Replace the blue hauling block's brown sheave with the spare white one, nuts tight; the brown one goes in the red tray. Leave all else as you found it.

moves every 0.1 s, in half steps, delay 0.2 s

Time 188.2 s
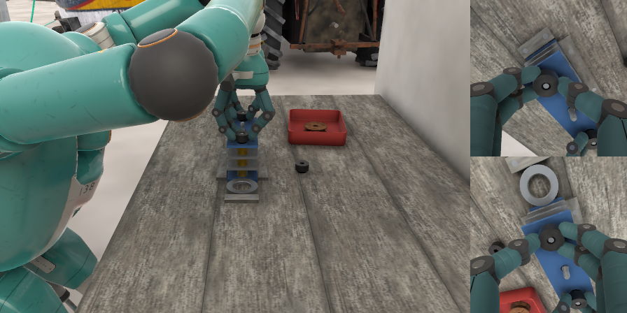C524 R500568432500600504405499532016t500484644i512518646m488516646e481522358 L502567462500600497578498437015t500516644i512484646m488484646e482511536

hold
hold
hold
L500500500500500500500
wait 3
Rt500523489i500478491m500480492 L502498501t500476488i500519492m500520492
R501498498500500500500t500507497i500493498m500494498 Lt500493497i500506498m500506498
Rt500499500i500501500m500501500 L502498501498502499500t500501500i500499500m500499500
R500498500500502500500t500498500i500502500m500502500 L502496501t500502500i500498500m500498500
R500490500t500497500i500503500m500502500 L502486501t500503500i500497500m500497500
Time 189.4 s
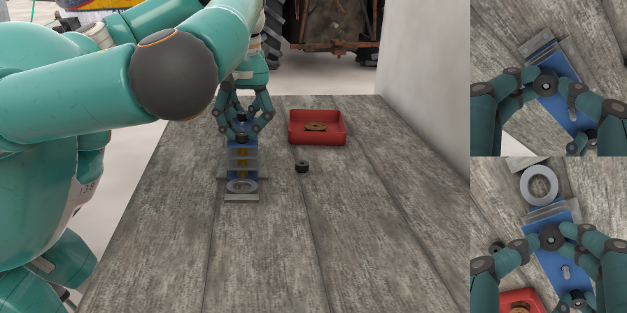C524 R500567432500600504405499532019t500482644i512519647m488518646e481522358 L502567462499600497578498437018t500518645i512483646m488483646e482511536

R503478500t500496500i500504500m500504500 L502472504t500504500i500496500m500496500
R520470504t500493501i500505500m500507500 L499450510t500507500i500493500m500493499
R542472512 L496434526500498500500m500494500
R571482519 L489440559503482500500m500496500
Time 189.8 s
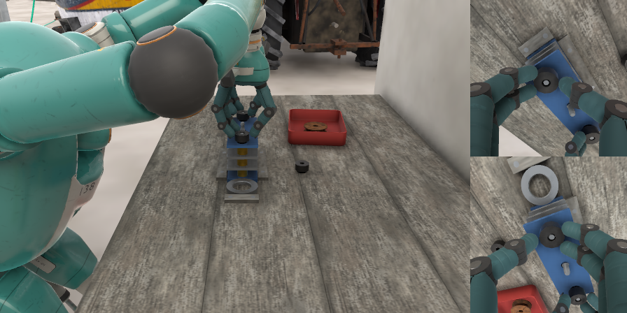C524 R502563432500600504406499533028t500478645i512524647m488522647e481521360 L502561463500600496577498437027t500522645i512478646m488478646e481509536

R591496526500494500500t500498500m500501500 L483454591503466500500t500502500
R598516527498466499500e520510565 L478464605502458501500e439490580
R590534524497438497500t500499500e519516564 L478466605503454503500e435492576
R561552515498424496500e516528543 L480470597503454503500
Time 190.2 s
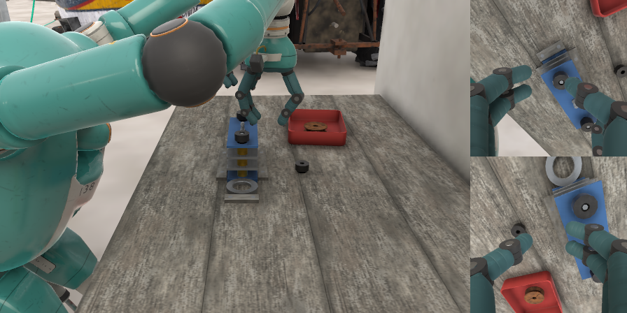C524 R520562436499600503403498523035t500474645i512526647m488526647e485522371 L499550480501600497589498454035t500526645i512474646m488474646e471505550

R530566508498420496500e511536518 L485474582504456501500
R511556502498418496500 L489480559504456501500
R504536501497424497500 L493488536504460501500
R502514501498454499500 L497494516503476500500
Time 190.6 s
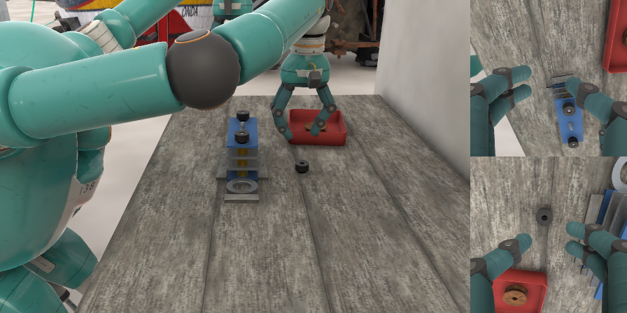C524 R528573438499600501404500473036t500473645i512526647m488526647e487528377 L496544497501600499598499483036t500527645i512474646m488474646e460505561

R500504500500484500500
L500500500502498501500
hold
hold
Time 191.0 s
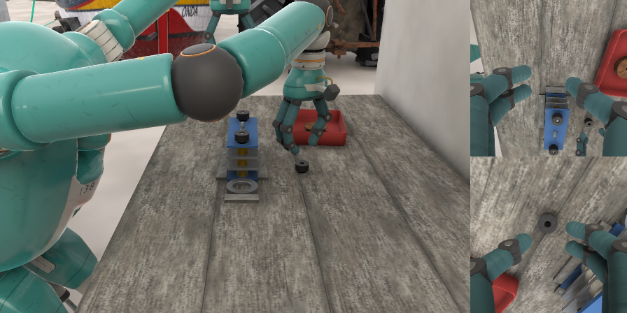C524 R529576438500600500415500447036t500473645i512526647m488526647e488530377 L495543500501600500600499498036t500527645i512474646m488474646e459505562

R502512501
R504524501i500499499
R506538500t500504499i500495499m500497499
R506546500t500503500i500496500m500497500
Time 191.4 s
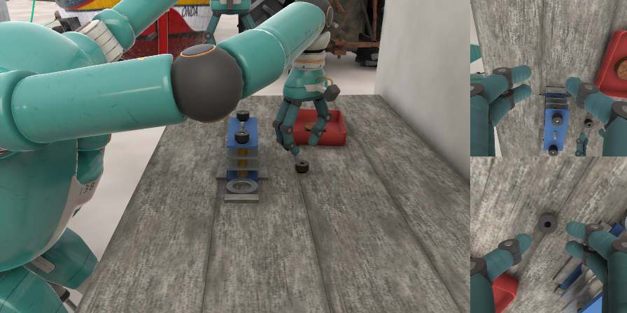C524 R529578439500600500415500447036t500473645i512526647m488526647e488531377 L495543500500600500600500498036t500527645i512474646m488474646e459505562

R502540501t500509500i500496500m500490500
R500528500500500497500t500503500i500496500m500496500
R500512500500498497500t500504500i500495500m500495500
R500504500t500503500i500495500m500496500
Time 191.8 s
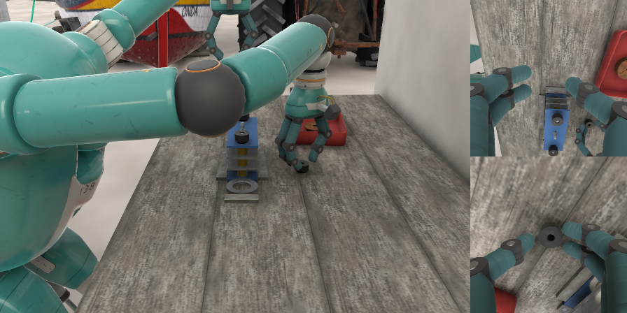C524 R530586439500600500415500447025t500479645i512522646m488520647e488535377 L495543500500600500600500498036t500527645i512474646m488474646e459505562

Rt500501500i500499500m500499500
Rt500507497i500495498m500495498
Rt500513494i500491496m500491496
Rt500512495
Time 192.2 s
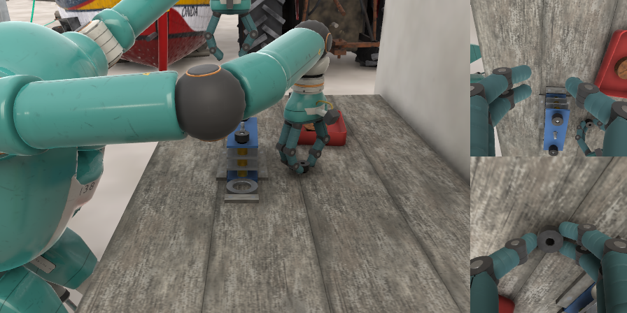C524 R530587439501600500415500447021t500480645i512519647m488518647e488536377 L495543500500600500600500498036t500527645i512474646m488474646e459505562

R500498500t500509497i500492498m500493498
R500484500i500492498
R500464500500498500500e499478504
R500434500500486500500e496460507
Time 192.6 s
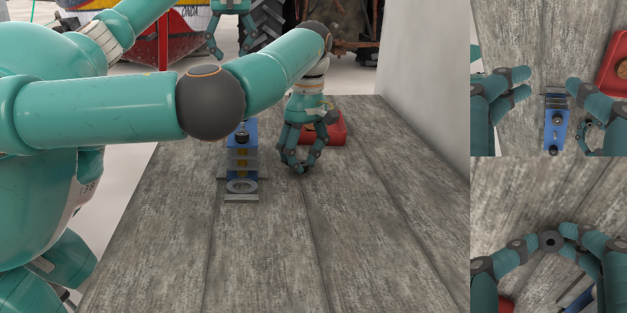C524 R530587439501600500415500447019t500482644i512518646m488517646e488535377 L495543500500600500600500498036t500527645i512474646m488474646e459505562

R497408500500472500500e495450512
R476394506500464500500e489442506
R451400514500462500500t500511496i500491497m500492497 L500502500
R417436523500464500500t500513496i500490497m500491497
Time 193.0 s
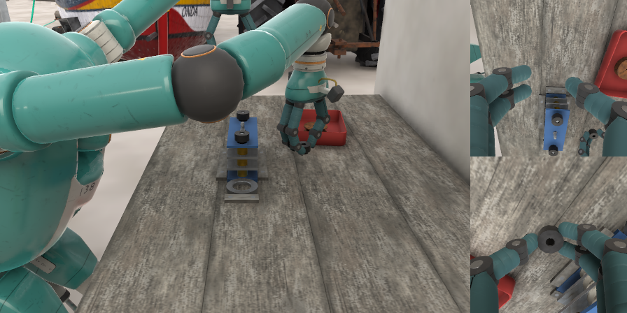C524 R529571439501600500423500436019t500482644i512518646m488517646e487525378 L495543500500600500600500498036t500527645i512474646m488474646e459505562

R393474529500464500500t500514495i500488496m500489496
R394496528499464502500
R411502524499464502500e498498496
R444512516502464501500e500500497
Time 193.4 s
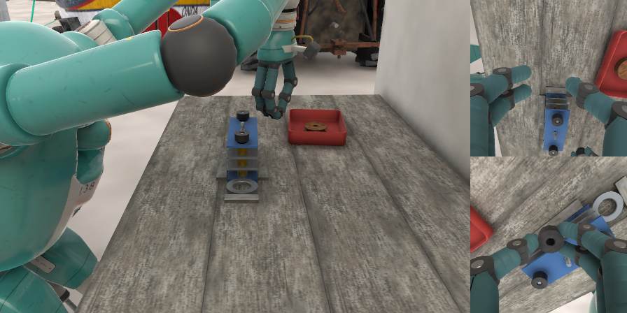C524 R510559444501600500444501417018t500482645i512518646m488517646e486521376 L495543500500600500600500498036t500527645i512474646m488474646e459505562

R475518508502468501500e503510500
R492512503500480500500
R497506500499492502500
hold
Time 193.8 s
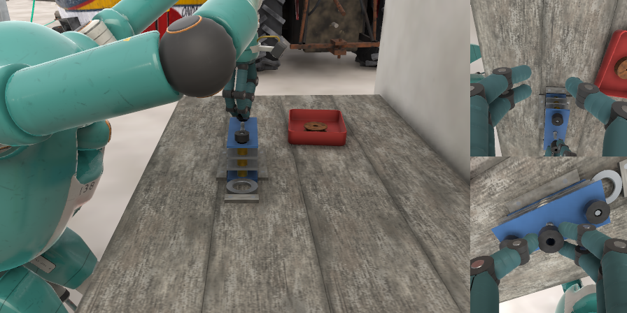C524 R500562447501600500467500406018t500482645i512518646m488517646e486522376 L495544500500600500600500498036t500527645i512474646m488474646e459505562

R500500500
hold
R502504501
R502506501
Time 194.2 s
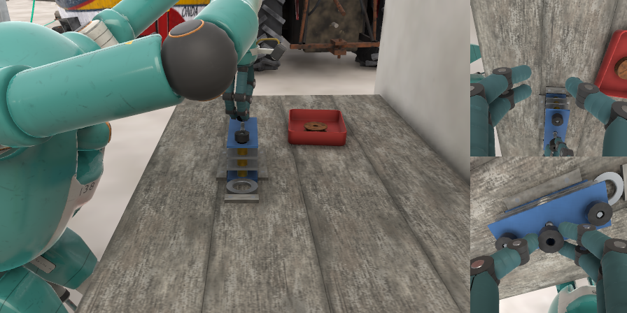C524 R500562447500600500467500405018t500482645i512518646m488517646e486522376 L495543500500600500600500498036t500527645i512474646m488474646e459505562

R501510498
R500510500
R500510500
R500510500
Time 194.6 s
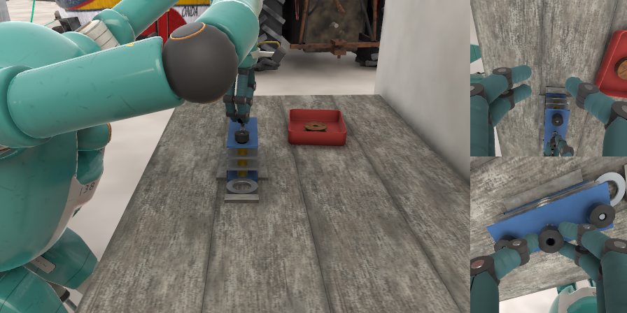C524 R500564447500600500467500406018t500482645i512518646m488517646e486523376 L495543500500600500600500498036t500527645i512474646m488474646e459505562

R500510500
R500510500
R500508500
R500506500
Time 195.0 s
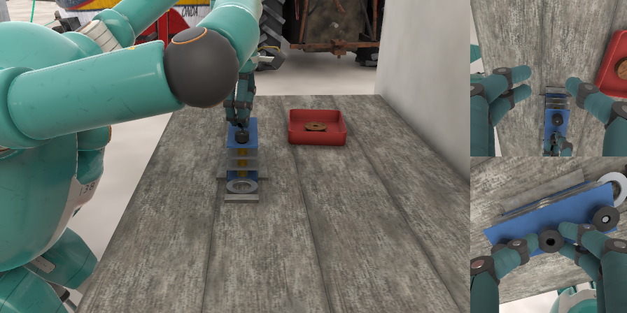C524 R500566447500600500467500406018t500482645i512518646m488517646e486525376 L495543500500600500600500498036t500527645i512474646m488474646e459505562

R500504500
hold
hold
R500500500502546501500
R500500500502592501500e495484493
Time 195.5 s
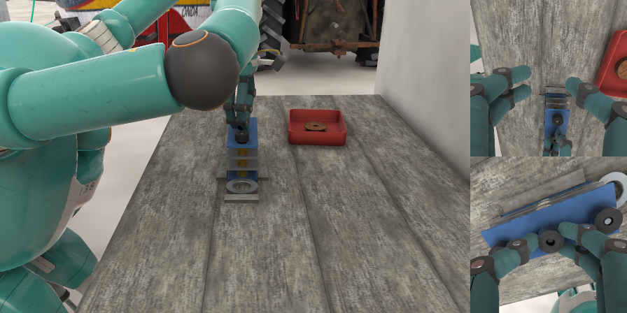C524 R500567447500600500467500406018t500482645i512518646m488517646e486525376 L495543500500600500600500498036t500527645i512474646m488474646e459505562

R501502498500610500500
R500502500500610500500
R500500500499610502500
R500500500499612502500e494482498
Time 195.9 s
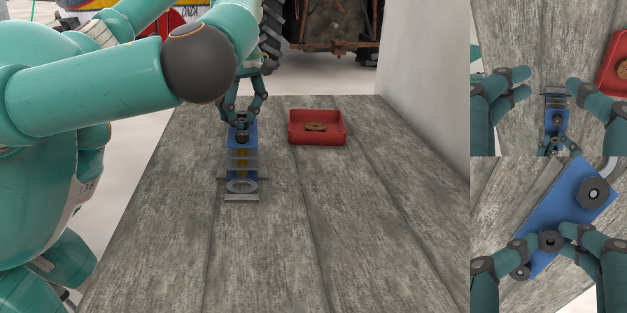C524 R500567447500600500412500452018t500482645i512518646m488517646e486522375 L495543500500600500600500498036t500527645i512474646m488474646e459505562

R500500500500612500500
R498500499500612500500
R498500499500612500500e493478496
R498500499500612500500
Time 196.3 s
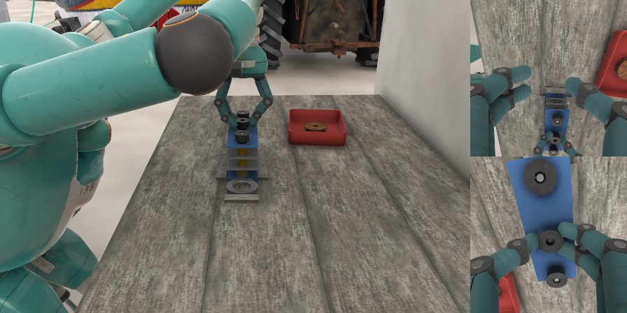C524 R500567446500600500405500532018t500482645i512518646m488516646e485519374 L495543500500600500600500498036t500527645i512474646m488474646e459505562

R498500499500612500500
R498500499500612503500e493480499
R497500500500612503500
R497500500500612500500
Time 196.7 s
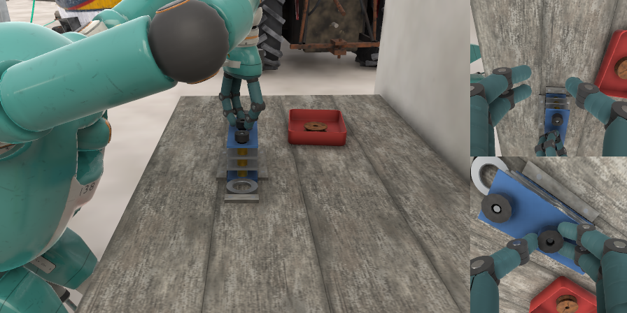C524 R500567446500600500470500595018t500482645i512518646m488516646e483515373 L495543500500600500600500498036t500527645i512474646m488474646e459505562

R499500502500610500500e492478501
R499500502500612500500
R497500503499612502500
R497500503499612502500m500491497e489474504
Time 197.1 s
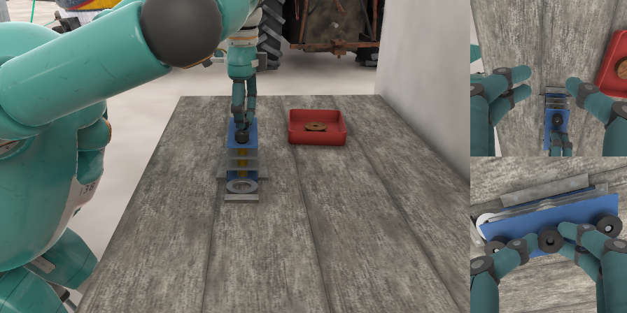C524 R500567446500600500549500587018t500482645i512518646m488516646e481510373 L495543500500600500600500498036t500527645i512474646m488474646e459505562

R497500503500612500500 L500500500
R497500503500610500500
R499500504502612501500e489476506
R499500504500612500500
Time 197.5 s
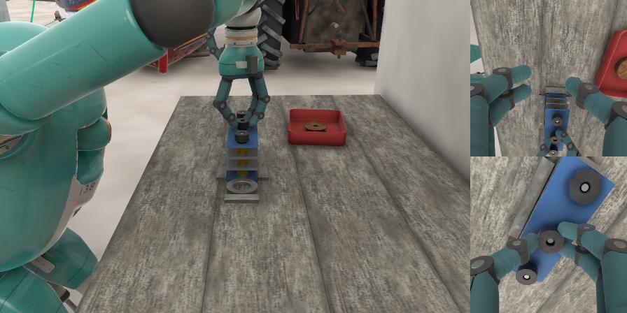C524 R499567446500600500595500533018t500482645i512518646m488517646e479505374 L495543500500600500600500498036t500527645i512474646m488474646e459505562

R499498504500612500500
R499500504502612501500e485472508
R499500504502612501500
R499498504499612502500
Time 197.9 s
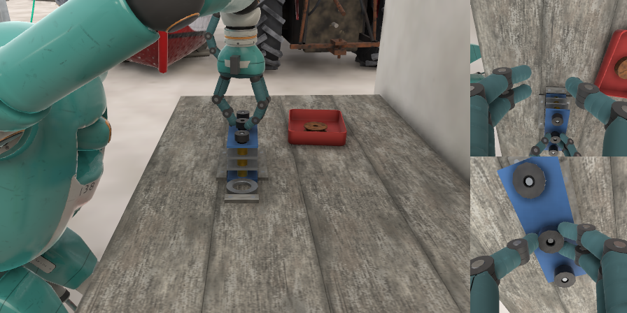C524 R499567447500600500588500452018t500482645i512518646m488517646e476500376 L495543500500600500600500498036t500527645i512474646m488474646e459505562

R502498504499612502500e484472515
R500500503500602500500t500510496i500491496m500492497
R500500503500562500500t500503499i500497499m500497499
R499498502502510501500t500499500i500501500m500501500
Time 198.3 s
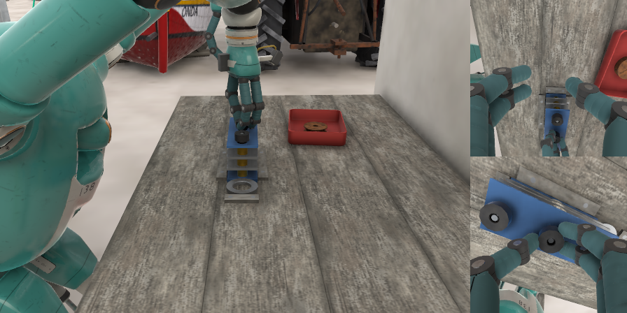C524 R500567447501600500521500402018t500483645i512519646m488517646e473494378 L495543500500600500600500498036t500527645i512474646m488474646e459505562

R499500502500450500500t500498500i500501500m500502500
R497500500500404500500t500496500i500502500m500503500e513522490
R500500500501384498500t500496500i500502500m500503500
R501500498501380498500i500502500e515526489
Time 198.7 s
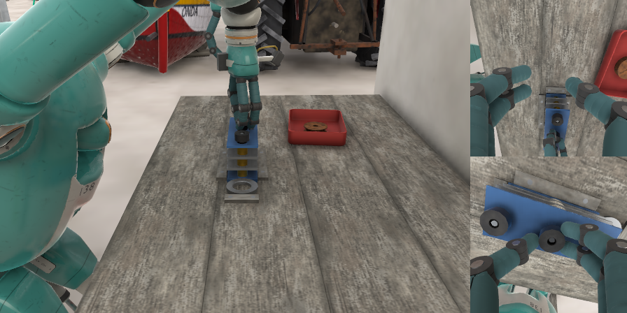C524 R499567447500600500552500414023t500480645i512521647m488520646e475496378 L495543500500600500600500498036t500527645i512474646m488474646e459505562

R500500497500382500500
R500500497500382500500t500499500m500501500
R500500497501382498500t500499500e512524492
R501500498501382498500t500499500
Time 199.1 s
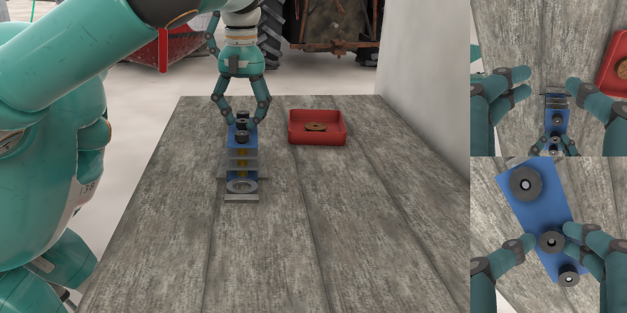C524 R499567447500600500599500486028t500477645i512523647m488522646e478503375 L495543500500600500600500498036t500527645i512474646m488474646e459505562

R500500500500382500500t500499501m500501500
R501502498500382500500e511524499
R501500498501380498500t500499500
R501500498501380498500t500499500
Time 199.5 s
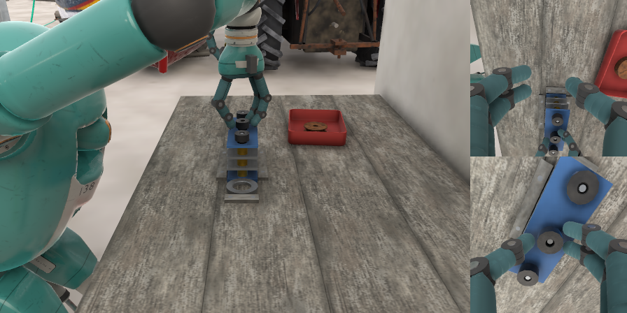C524 R500567446500600500567500574030t500476646i512523647m488523647e480508374 L495543500500600500600500498036t500527645i512474646m488474646e459505562

R501502498498382499500e510522503
R501500498498382499500
R502500501501382498500e507518501
R502502501501382498500
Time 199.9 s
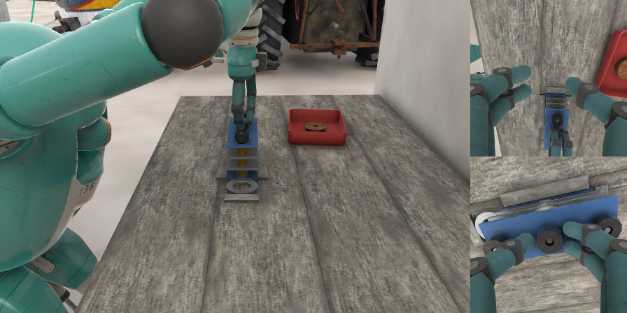C524 R500567446500600500496500600031t500475645i512523647m488523647e482513374 L495543500500600500600500498036t500527645i512474646m488474646e459505562

R500500500500380500500
R500500500500380500500e507520504
R502500501501382498500
R502500501501382498500
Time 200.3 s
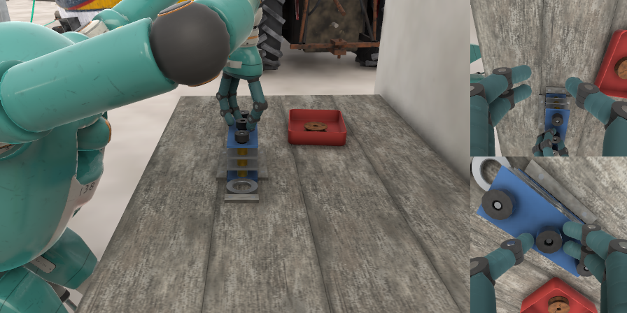C524 R500567446500600500414500552031t500475645i512523647m488523647e484518374 L495543500500600500600500498036t500527645i512474646m488474646e459505562

R499500502500382500500e506518505
R499500502498382499500
R500500500501380498500e505514504
R500502500501382498500t500504500i500496500m500496500
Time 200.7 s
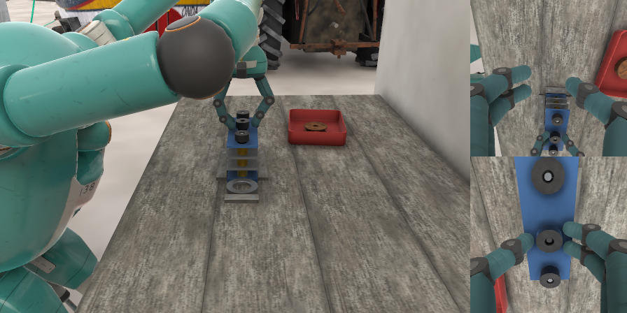C524 R500567447500600500403500478031t500475645i512523647m488523647e485522375 L495543500500600500600500498036t500527645i512474646m488474646e459505562

R500500500501382498500t500505500i500495500m500495500e505516504
R499500502500388500500t500505500i500495500m500495500
R500500503500426500500t500505500i500495500m500495500
R500500503500468500500t500504499i500496499m500497499
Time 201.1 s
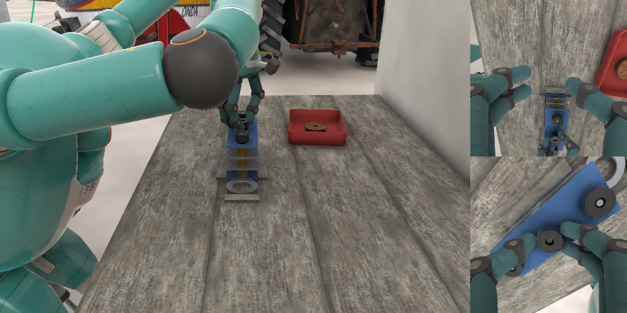C524 R500567447500600500454500411023t500480646i512519647m488519647e486526375 L495543500500600500600500498036t500527645i512474646m488474646e459506562

Rt500509496i500492497m500494497
R500500500500498500500t500510496i500491497m500492497
Rt500511496i500490496m500491497
Ri500490497
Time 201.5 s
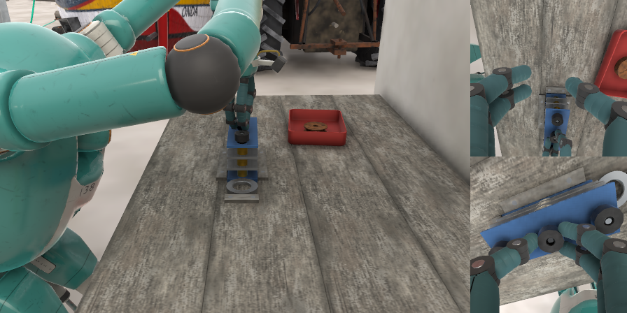C524 R500567447500600500467500406018t500482645i512518647m488517646e487526376 L495543500500600500600500498036t500527645i512474646m488474646e459506562

R500498500500508500500t500511496e497488497
R500498500500550500500i500490497
R500498500500594500500m500491497
R501500498500616500500t500512495i500489496
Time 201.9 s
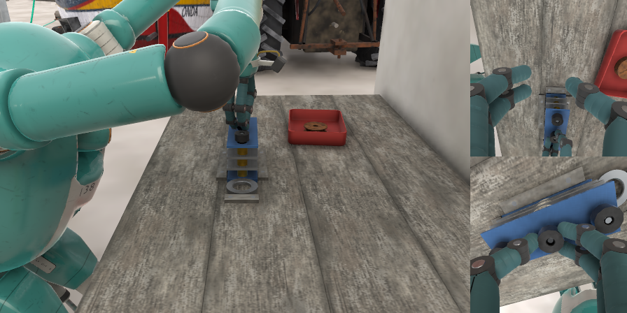C524 R500567447500600500445500417017t500483645i512517647m488517646e486525375 L495543500500600500600500498036t500527645i512474646m488474646e459505562

R501500498500620500500e494478495
R501498498499620502500
R500498500499620502500m500491497
R498500499499620502500
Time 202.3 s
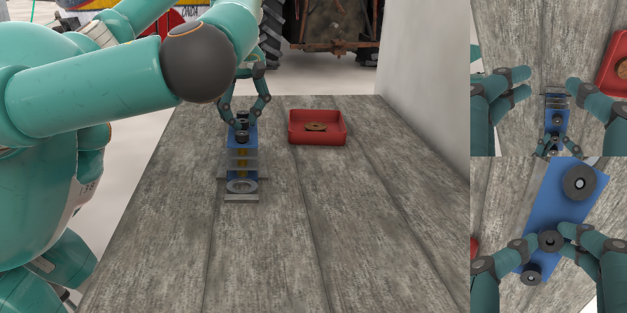C524 R500567447500600500402500478017t500483645i512517646m488517646e485521374 L495543500500600500600500498036t500527645i512474646m488474646e459505562

R498498499500620500500e493478496
R498498499500620500500t500513495
R498498499500620500500e491476495
R497498500499620502500
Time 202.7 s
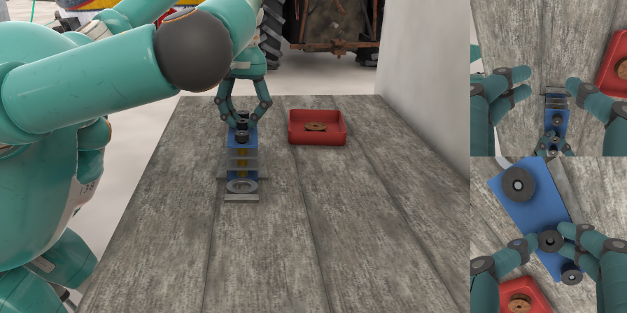C524 R500567446500600500429500570017t500483645i512517646m488516646e484518374 L495543500500600500600500498036t500527645i512474646m488474646e459505562

R497500500499622502500
R497500500500620500500t500514495i500488496m500490497e490474499
R497498500500620500500t500515494
R496498502502620501500
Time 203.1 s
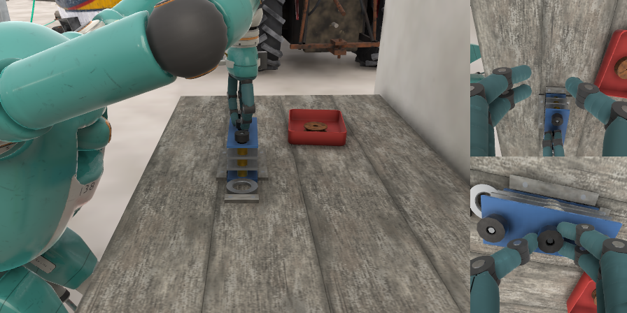C524 R500567446500600500499500600017t500483645i512517646m488516646e482513373 L495543500500600500600500498036t500527645i512474646m488474646e459505562

R497498503502620501500i500488495m500489496e490476502
R497500503499620502500
R497498503499620502500
R497498503500620500500e488472505
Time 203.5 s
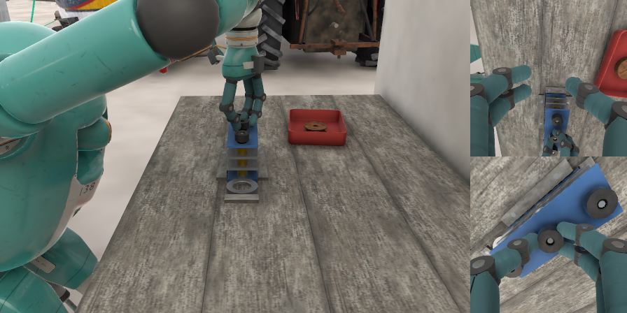C524 R500567446500600500584500554017t500483645i512516646m488516646e480508374 L495543500500600500600500498036t500527645i512474646m488474646e459505562

R497498503500620500500
R499498504500620500500e487472510
R499498504502620501500
R499498504502620501500e484470510
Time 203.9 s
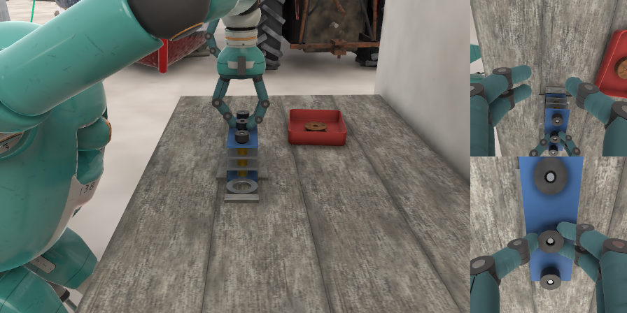C524 R499567446500600500598500480017t500483645i512517646m488516646e478502375 L495543500500600500600500498036t500527645i512474646m488474646e459505562

R500498506500620500500
R500498506499620502500
R500498503500612500500t500511496i500490497m500492498e484472513
R500498503500566500500t500503499i500496499m500497499
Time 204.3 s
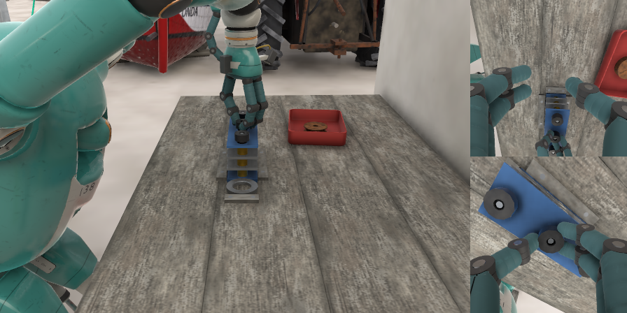C524 R500567447500600500536500407017t500483645i512517646m488517646e475497377 L495543500500600500600500498036t500527645i512474646m488474646e459505562

R500498503500510500500t500499500i500501500m500501500
R499500502500450500500t500497500i500502500m500502500
R498500499501406498500t500496500i500502500m500502500e513522488
R500500497501384498500t500495500i500502499m500503499
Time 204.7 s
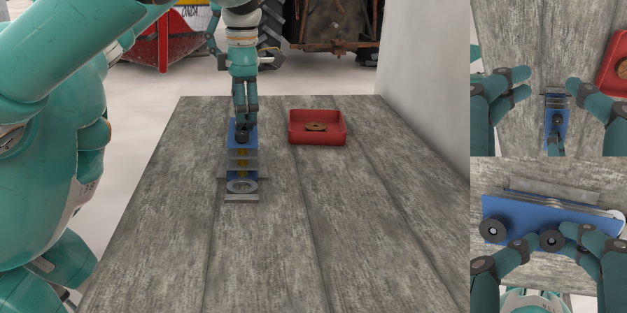C524 R499567447500600500533500406021t500482645i512520647m488519647e474495378 L495543500500600500600500498036t500527645i512474646m488474646e459505562

R501500498501380498500i500502499e515528489
R501502498500380500500
R498500499500382500500t500499500m500501500
R500500497500382500500e512524495
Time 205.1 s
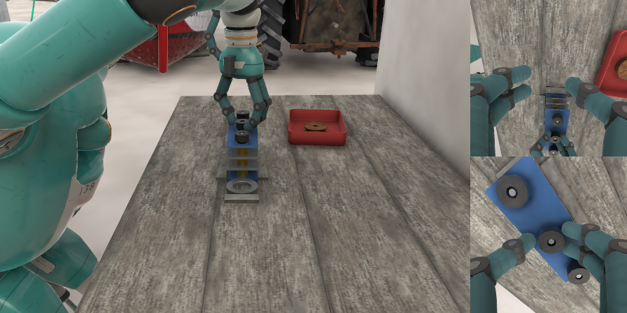C524 R499567447500600500593500464028t500477645i512522646m488522646e477501375 L495543500500600500600500498036t500527645i512474646m488474646e459505562

R500500497500380500500t500499500m500501501
R501500498501382498500
R501502498501382498500e511524496
R501500498501382498500t500499500
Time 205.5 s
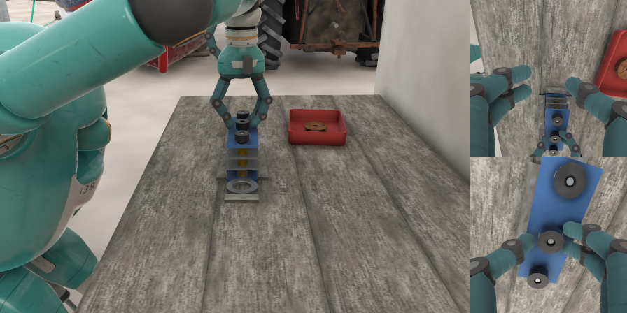C524 R499567447500600500587500549030t500476645i512523646m488523646e480508374 L495543500500600500600500498036t500527645i512474646m488474646e459505562

R500500500498380499500
R500502500498382499500e509520502
R503500500500382500500
R503500500500380500500
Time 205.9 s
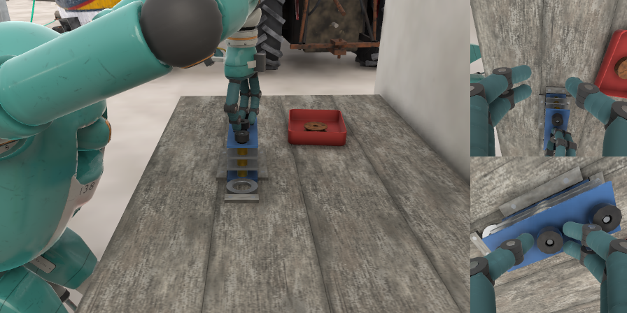C524 R500567446500600500518500598031t500475645i512523646m488523647e482512374 L495543500500600500600500498036t500527645i512474646m488474646e459505562

R503502500501382498500e507520501
R500500500501382498500
R500498500500382500500
R502500501500380500500e506516505
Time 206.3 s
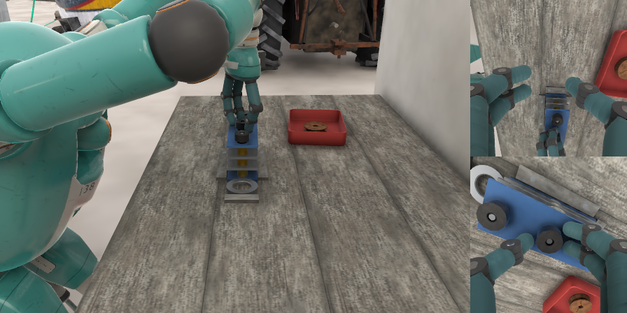C524 R500567446500600500428500569031t500475645i512523646m488523647e484517373 L495543500500600500600500498036t500527645i512474646m488474646e459505562

R500502503500382500500
R499500502501382498500
R500500500501380498500e506518505
R500500500501380498500
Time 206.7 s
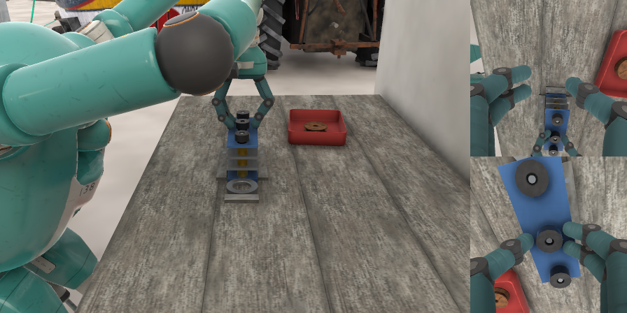C524 R500567447500600500400500500031t500475645i512523646m488523647e485521374 L495543500500600500600500498036t500527645i512474646m488474646e459505562

R499500502500382500500t500503500i500497500m500496500e505514507
R499500502500382500500t500504500i500496500m500495500
R499500502501388498500t500504500m500495500e503512500
R499502502501426498500t500504500i500496500m500495500
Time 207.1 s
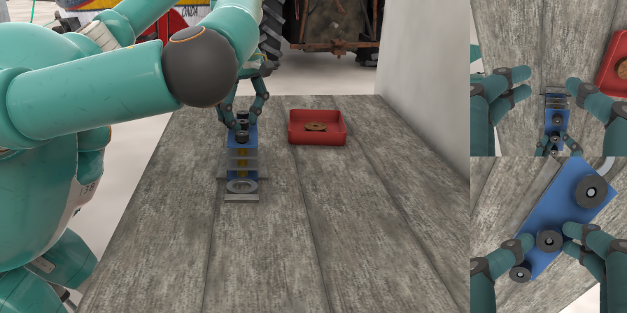C524 R500567447500600500445500416025t500478645i512520646m488520647e486525375 L495543500500600500600500498036t500527645i512474646m488474646e459505562

R502500501500468500500t500504500i500496500
R502500501500490500500t500503499i500498499m500497499
Rt500507497i500495498m500494497
Rt500512495i500491497m500490496
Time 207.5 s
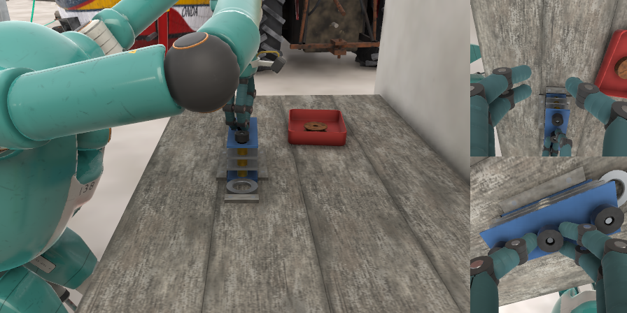C524 R500567447500600500467500406020t500481645i512519647m488518647e487526375 L495543500500600500600500498036t500527645i512474646m488474646e459505562

Ri500490497m500489496
R500500500500510500500t500512495i500489496m500488496
R500500500500550500500
R502498501499594502500t500511496i500491497m500490497
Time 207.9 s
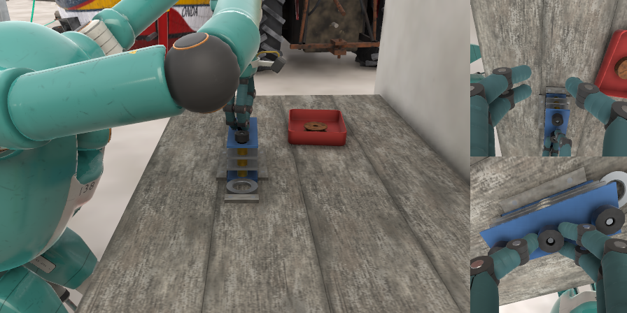C524 R500567447500600500465500406018t500482644i512517646m488517646e487526375 L495543500500600500600500498036t500527645i512474646m488474646e459505562

R503498500499614502500t500509497i500493498m500492497e496480502
R501500498500620500500
R501500498500622500500
R501500498499620502500t500510496i500491497m500491497e494480498
